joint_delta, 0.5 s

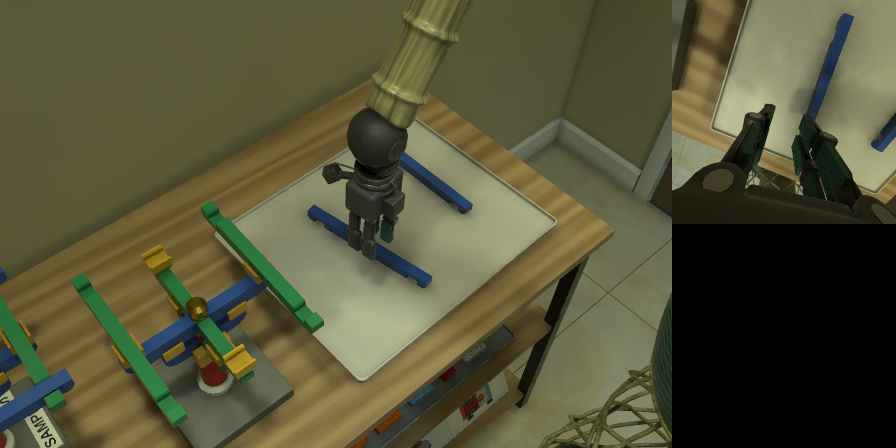R joints 130 15 26 118 -61 -33 83, 633 -104 153, 0 0 -100, -34 -94 0, 34. Torso joints 704. Base. Camera 420 650 1147, 22 -59 -78, -94 -34 0

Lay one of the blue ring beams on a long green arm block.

R472498419528412588526500 T501 B500500500
